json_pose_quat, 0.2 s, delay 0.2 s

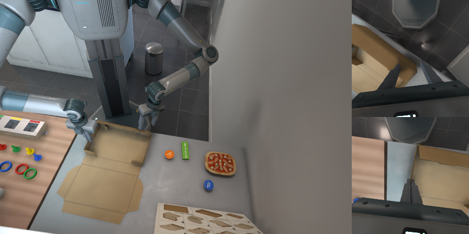R 489 -171 847, 0 0 -100, 47 88 0, 2. L 508 135 888, 4 -19 -98, -25 95 -19, 71. Base. Camera 1060 -5 1757, -52 29 -80, 34 93 12
{"right": {"position": [0.489, -0.171, 0.847], "rotation": [0.000, 0.242, 0.970, 0.001], "gripper": 0.002}, "left": {"position": [0.508, 0.135, 0.888], "rotation": [0.006, -0.127, 0.987, -0.097], "gripper": 0.071}, "base": [0.000, 0.000, 0.000]}

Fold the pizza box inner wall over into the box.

{"right": {"position": [0.489, -0.172, 0.841], "rotation": [0.000, 0.235, 0.972, 0.001], "gripper": 0.000}, "left": {"position": [0.531, 0.138, 0.863], "rotation": [-0.005, 0.024, 0.987, -0.158], "gripper": 0.072}}
